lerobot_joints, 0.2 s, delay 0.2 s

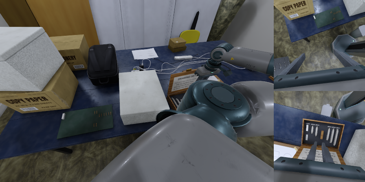R joints 88 131 -100 124 -96 80 22, 136 -658 929, 0 -1 -100, 49 87 -1, 21. L joints 107 94 -83 136 108 -90 -1, 372 414 1114, 21 -21 -95, -71 -70 0, 128. Torso joints 731. Base. Head -45 52. Camera 104 -53 1450, 44 -44 -78, -70 -71 0
{"right_j1.pos": 88.2, "right_j2.pos": 131.4, "right_j3.pos": -99.9, "right_j4.pos": 124.0, "right_j5.pos": -96.0, "right_j6.pos": 80.0, "right_j7.pos": 22.4, "right_grip.pos": 17, "left_j1.pos": 107.1, "left_j2.pos": 94.4, "left_j3.pos": -82.7, "left_j4.pos": 136.1, "left_j5.pos": 107.5, "left_j6.pos": -90.1, "left_j7.pos": -1.1, "left_grip.pos": 100, "t1.pos": 730.7, "forward.pos": 0.0, "left.pos": 0.0, "turn_left.pos": 0.0, "pan.pos": -44.6, "tilt.pos": 51.6}

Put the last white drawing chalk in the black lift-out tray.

{"right_j1.pos": 88.2, "right_j2.pos": 116.7, "right_j3.pos": -88.8, "right_j4.pos": 133.4, "right_j5.pos": -90.5, "right_j6.pos": 88.1, "right_j7.pos": 45.9, "right_grip.pos": 17, "left_j1.pos": 107.1, "left_j2.pos": 94.5, "left_j3.pos": -82.8, "left_j4.pos": 136.1, "left_j5.pos": 107.5, "left_j6.pos": -90.0, "left_j7.pos": -1.2, "left_grip.pos": 100, "t1.pos": 731.2, "forward.pos": 0.0, "left.pos": 0.0, "turn_left.pos": 0.0, "pan.pos": -44.5, "tilt.pos": 51.5}
